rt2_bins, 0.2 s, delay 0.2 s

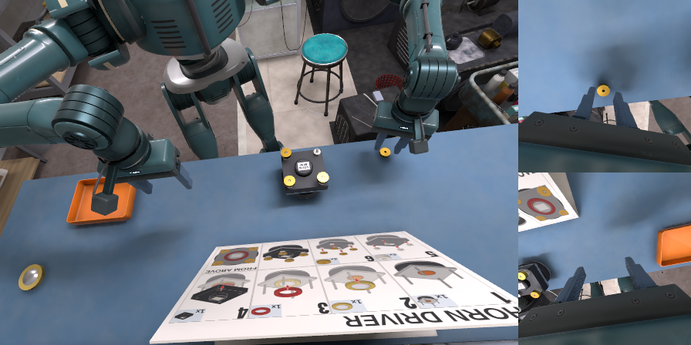R 428 -190 164, -1 0 -100, -34 -94 1, 72. L 507 297 40, 0 0 -100, -68 -74 0, 33. Base. Camera 705 -56 587, -45 8 -89, 41 90 -13

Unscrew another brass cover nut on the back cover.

0 128 128 128 128 128 128 88 127 103 146 128 128 46 178 128 128 128
